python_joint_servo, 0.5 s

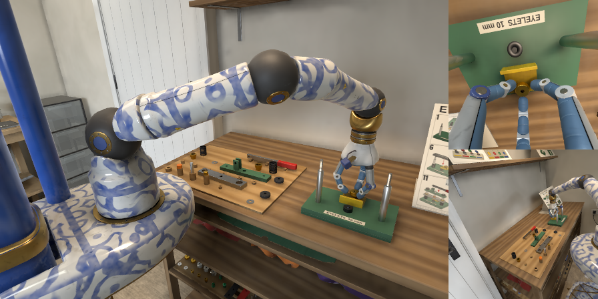R joints 51 68 50 62 -49 69 -68, 591 -284 52, 0 1 -100, 45 89 1, 29, tips 0 -23 147, 20 11 146, -19 11 146. Torso joints 536. Base. Camera -104 -559 464, 59 72 -38, 76 -65 -6
arm.servo_j([0.889, 1.194, 0.864, 1.082, -0.850, 1.203, -1.194])
arm.gripper.move(0.029)
arm.move_thumb(0.000, -0.023, 0.147)
arm.move_index(0.020, 0.011, 0.146)
arm.move_middle(-0.019, 0.011, 0.146)
torso.move(0.536)
base.move(0.000, 0.000, 0.000)

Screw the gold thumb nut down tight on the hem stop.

arm.servo_j([0.937, 1.253, 1.004, 1.088, -0.994, 1.258, -2.258])
arm.move_index(0.019, 0.011, 0.146)
arm.move_middle(-0.018, 0.011, 0.147)
torso.move(0.537)
